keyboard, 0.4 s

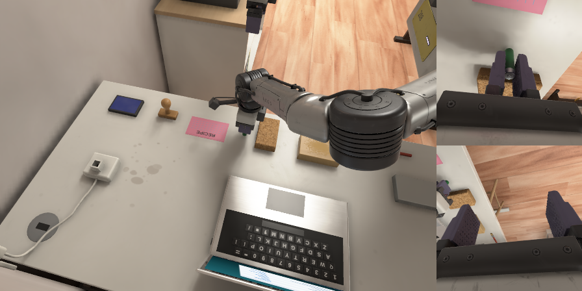R 120 441 744, 0 100 0, 26 0 97, 94. L 98 651 509, 0 100 1, 26 0 97, 14. Base. Camera 691, 2 83 56, 100 -2 0

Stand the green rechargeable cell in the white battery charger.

L> r9 s1 x14
